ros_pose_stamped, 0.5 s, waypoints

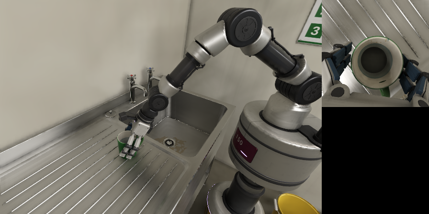R 678 -51 328, 47 -4 -88, -8 -100 0, 106. Camera 652 461 840, -18 -83 -53, -98 17 6
pose: {position: {x: 0.6784, y: -0.0507, z: 0.3281}, orientation: {x: 0.970, y: -0.040, z: 0.241, w: 0.009}}
gripper: {position: 0.1056}

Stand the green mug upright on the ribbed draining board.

pose: {position: {x: 0.6343, y: -0.0478, z: 0.4181}, orientation: {x: 0.970, y: -0.041, z: 0.240, w: 0.009}}
